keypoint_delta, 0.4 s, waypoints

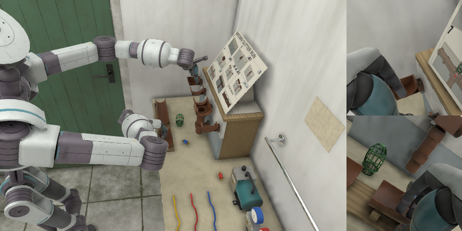R -68 1112 1064, 29 96 4, 95 -30 12, 17, tips 21 39 153, 34 77 154, 9 77 154. L 152 834 1277, 32 95 4, 12 0 -99, 19, tips 22 -31 153, 22 -85 155, 8 -54 93. Base. Camera 1161, 1 66 75, 100 -2 0

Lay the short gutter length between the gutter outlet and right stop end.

R500500499507498502492503500t500504500i500496500m500496500 L500500500t500500500i500500500m500500500 B500500500
